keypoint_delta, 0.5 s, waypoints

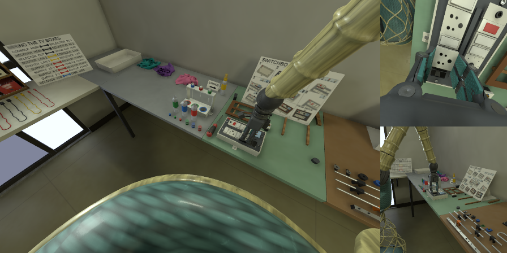R 292 527 374, -1 100 -1, 54 1 84, 44. Base. Camera 602, 0 77 63, 100 0 0

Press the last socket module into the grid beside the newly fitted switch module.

R500521497504500511494499495 B500500500
